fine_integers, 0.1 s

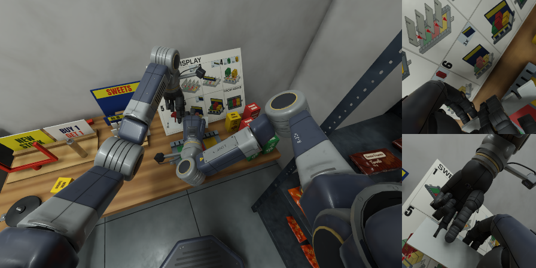R 556 -44 120, 76 -13 -64, 63 -11 77, 40, tips 15 19 125, 24 74 125, 6 75 125, -10 43 56, -22 42 51. L 575 -3 130, -53 6 -85, -84 12 53, 14, tips 15 -32 124, 24 -61 126, 6 -61 126, -10 -40 67, -21 -39 60. Base. Camera 109 -12 615, 61 -10 -79, -16 -99 0
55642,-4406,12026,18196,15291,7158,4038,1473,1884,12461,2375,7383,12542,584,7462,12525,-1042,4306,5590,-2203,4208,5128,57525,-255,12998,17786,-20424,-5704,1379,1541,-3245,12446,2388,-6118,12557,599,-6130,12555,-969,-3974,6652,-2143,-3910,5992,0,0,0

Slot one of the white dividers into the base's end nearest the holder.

55634,-4402,12039,18190,15290,7154,2591,1597,3193,12257,2267,6715,12438,655,6944,12413,-1062,4331,5554,-2165,4204,5130,57493,-231,12970,17787,-20422,-5706,514,1541,-3745,12446,2388,-5518,12557,599,-5630,12555,-975,-3980,6647,-2106,-3925,6012,1,9,0
